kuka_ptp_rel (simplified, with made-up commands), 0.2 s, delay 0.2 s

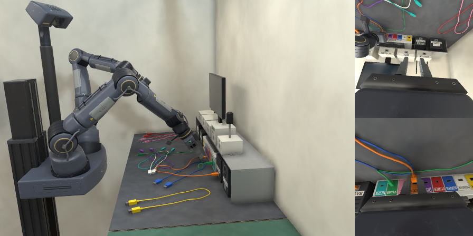R joints -17 55 2 83 -66 31 68, 644 -45 36, 54 0 -84, 1 100 0, 15. L joints -35 -7 -9 118 -52 43 49, 446 179 291, 70 0 -71, 0 100 0, 30. Torso joints 455. Base. Camera 447 -1372 521, 7 97 -22, 100 -8 -4

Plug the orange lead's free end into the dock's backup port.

R: PTP_REL {A1 0.49, A2 0.46, A3 0.19, A4 -0.94, A5 0.22, A6 -0.31, A7 -0.60}
R: GRIP(0.0)
